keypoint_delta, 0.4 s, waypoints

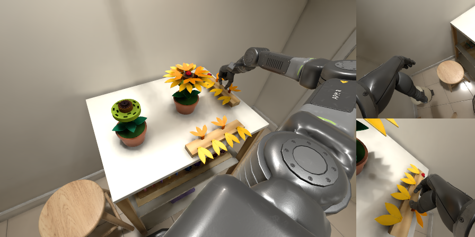R 245 496 676, -1 100 1, -47 -1 88, 13, tips 15 27 124, 15 67 125, 6 43 74, -10 40 66, -21 39 60. L -467 266 3, 0 100 1, 60 0 -80, 96, tips 15 12 123, 21 -106 124, 4 -106 125, -13 -107 122, -28 -104 102. Base. Head -47 46. Camera 1362, 3 75 67, 100 -4 0

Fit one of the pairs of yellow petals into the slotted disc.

R497524503500500502504500494t500500500i500500500m500500500r499500499l501501500 L499500501501499498501501498 B500501500 E501500
